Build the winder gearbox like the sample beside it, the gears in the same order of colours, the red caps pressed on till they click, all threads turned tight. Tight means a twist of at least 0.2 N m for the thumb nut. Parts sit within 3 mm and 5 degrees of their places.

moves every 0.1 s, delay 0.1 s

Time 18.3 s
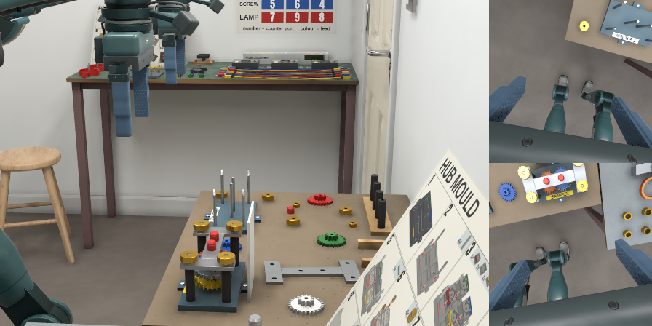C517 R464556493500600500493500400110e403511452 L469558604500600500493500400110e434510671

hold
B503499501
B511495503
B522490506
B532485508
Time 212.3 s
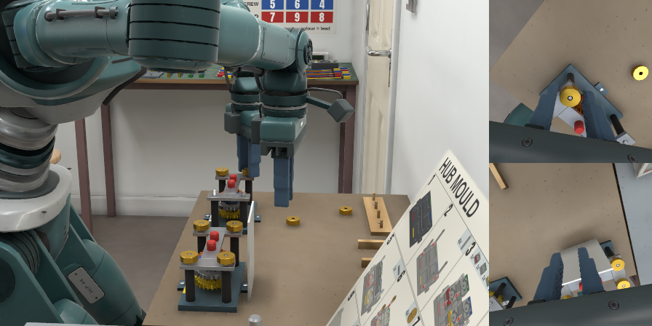C517 R517585493500600500476500403021e486515427 L505601581499600499564500423033e490522651

L500500500500444500500e499504501
L499500500500443500500
L500500500500444500500
L500501500499444500500e498504502
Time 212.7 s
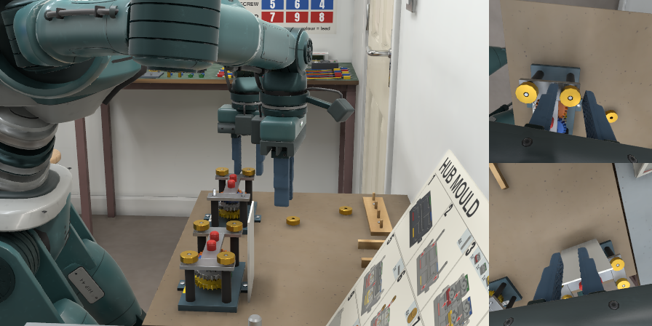C517 R517585493500600500476500403021e486515427 L505601581499600500599501488033e489523652

L500500501500443500500
L500500500500443500500
L500500500500444500500
L500500500500444500500e499504501
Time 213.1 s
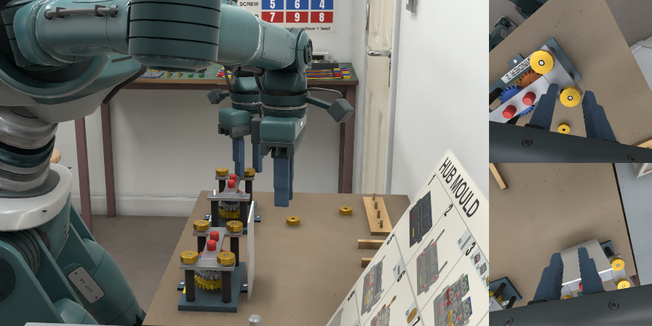C517 R517585493500600500476500403021e487514427 L505601581499600499566501575033e488527653

L500500500500443500500
L500500500500443500500
L500500500500444500500
L500500500500444500500e499505500
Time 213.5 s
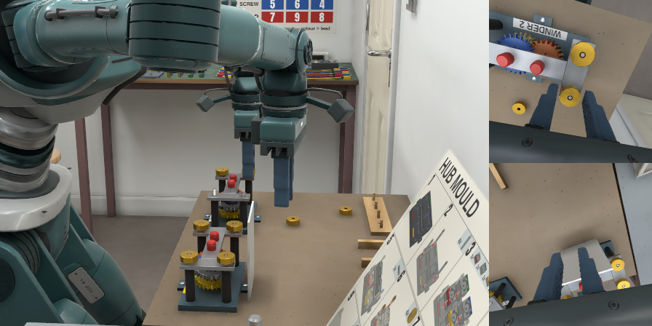C517 R517585493500600500476500403021e486515427 L505601581499600499496501600033e487529653

L500500500500443500500
L500501500500443500500
L500501500500447500467
L500500500500467500500e500501500
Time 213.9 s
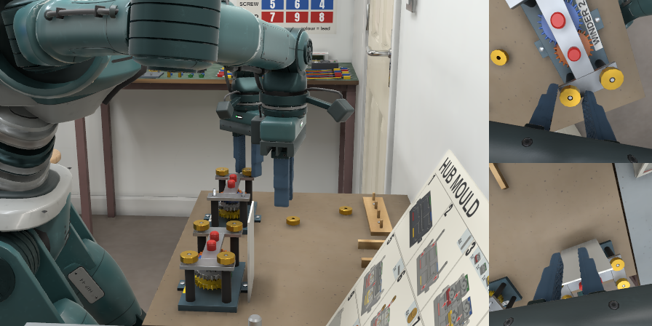C517 R517585493500600500476500403021e486515427 L505601581500600499421500562033e487532654

hold
hold
hold
hold
L500499500500524500500
